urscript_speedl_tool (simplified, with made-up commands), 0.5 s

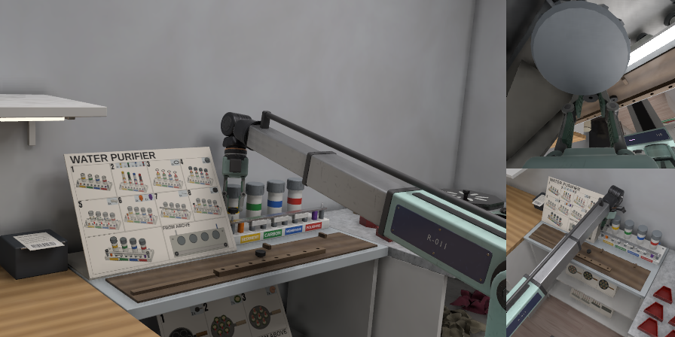R -33 387 1596, 1 96 -27, 100 0 5, 27. Base. Camera 495, 1 17 99, 100 -6 0

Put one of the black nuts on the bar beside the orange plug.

speedl(in_tool([0.004, 0.000, 0.012, 0.00, -0.01, 0.00]), a=5)
rq_move(255)
set_base([0.000, 0.000, 0.000])
